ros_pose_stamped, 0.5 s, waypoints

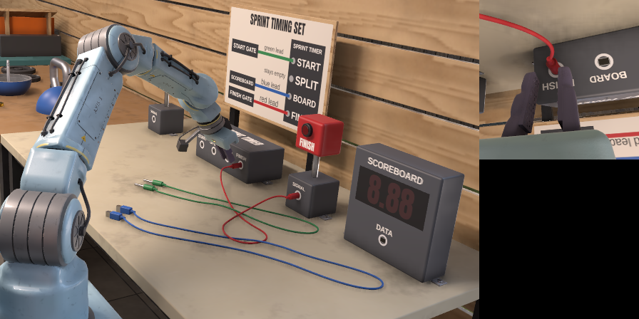R 658 357 76, 49 -1 -87, 2 100 0, 23. Base. Camera -223 -891 552, 57 76 -30, 81 -58 8
pose: {position: {x: 0.6578, y: 0.3569, z: 0.0762}, orientation: {x: 0.011, y: 0.968, z: -0.002, w: 0.251}}
gripper: {position: 0.0227}
base: {forward: 0.0000, left: 0.0000, turn_left: 0.000}

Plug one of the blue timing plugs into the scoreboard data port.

pose: {position: {x: 0.6146, y: 0.3581, z: 0.0987}, orientation: {x: 0.006, y: 0.969, z: -0.003, w: 0.245}}
